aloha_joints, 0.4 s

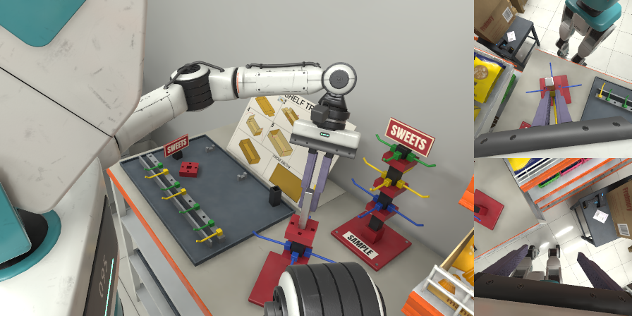R joints 103 40 -78 123 -71 101 -84, 334 -133 276, 0 0 -100, -17 -98 0, 128. L joints 97 46 -85 71 113 -103 -93, 500 260 256, -20 -31 -93, -84 54 0, 13. Torso joints 386. Base. Camera 239 -263 763, 16 80 -58, 99 -17 4
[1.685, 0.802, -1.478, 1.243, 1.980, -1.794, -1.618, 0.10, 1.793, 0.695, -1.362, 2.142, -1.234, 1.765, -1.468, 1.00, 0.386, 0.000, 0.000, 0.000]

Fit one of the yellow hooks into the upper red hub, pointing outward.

[1.670, 0.807, -1.479, 1.251, 1.973, -1.779, -1.621, 0.00, 1.793, 0.695, -1.362, 2.142, -1.233, 1.765, -1.468, 1.00, 0.386, 0.000, 0.000, 0.000]
